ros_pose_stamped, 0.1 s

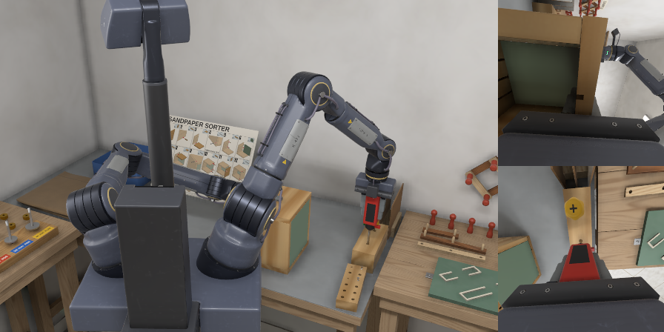R 291 -573 187, 0 1 -100, -41 -91 -1, 42. L 341 -287 193, -42 -91 0, 0 0 100, 15. Base. Camera -1112 -225 1019, 90 2 -43, 2 -100 0
right_pose: {position: {x: 0.2905, y: -0.5734, z: 0.1866}, orientation: {x: -0.978, y: 0.211, z: -0.001, w: 0.006}}
right_gripper: {position: 0.0418}
left_pose: {position: {x: 0.3414, y: -0.2873, z: 0.1929}, orientation: {x: 0.690, y: -0.151, z: -0.153, w: 0.691}}
left_gripper: {position: 0.0149}
base: {forward: 0.0000, left: 0.0000, turn_left: 0.000}

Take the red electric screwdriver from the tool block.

right_pose: {position: {x: 0.2839, y: -0.5712, z: 0.2325}, orientation: {x: -0.981, y: 0.192, z: 0.000, w: 0.005}}
right_gripper: {position: 0.0318}
left_pose: {position: {x: 0.3412, y: -0.2876, z: 0.1927}, orientation: {x: 0.689, y: -0.151, z: -0.155, w: 0.692}}
left_gripper: {position: 0.0000}
